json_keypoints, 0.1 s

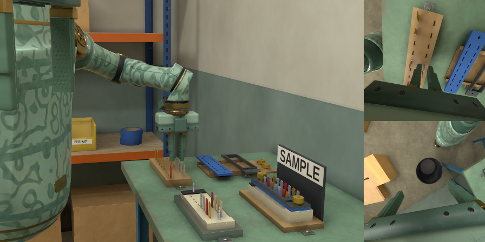R 341 -482 337, 0 0 -100, 0 100 0, 110. L 342 346 55, 0 0 -100, 92 39 0, 16. Base. Camera 528 -878 384, -14 97 -18, 99 14 1
{"right": {"points": [340.8, -482.2, 456.9, 340.8, -547.1, 336.8, 340.8, -417.1, 336.9]}, "left": {"points": [342.5, 346.1, 174.8, 358.8, 353.3, 54.8, 326.0, 339.4, 54.8]}, "base": [0.0, 0.0, 0.000]}

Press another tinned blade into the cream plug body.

{"right": {"points": [340.7, -482.3, 456.9, 340.7, -547.3, 336.9, 340.7, -417.3, 336.9]}, "left": {"points": [342.5, 345.7, 169.7, 358.9, 353.2, 49.7, 326.1, 339.2, 49.6]}}
